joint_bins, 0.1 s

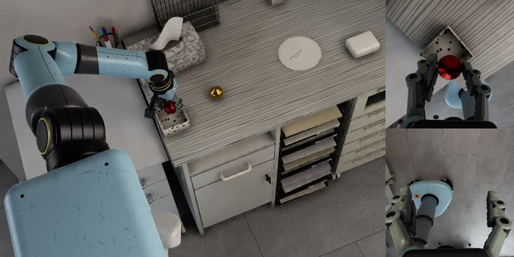R joints 29 0 86 0 -115 0, 515 -241 220, 0 0 -100, 0 -100 0, 104. L joints -34 67 96 58 -54 56, 252 574 97, 7 7 -99, 72 -69 0, 40. Torso joints 559. Camera 135 -303 1445, 10 50 -86, 93 -36 -10

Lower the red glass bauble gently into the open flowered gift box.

128 128 128 128 128 128 255 135 117 121 122 124 120 93 128
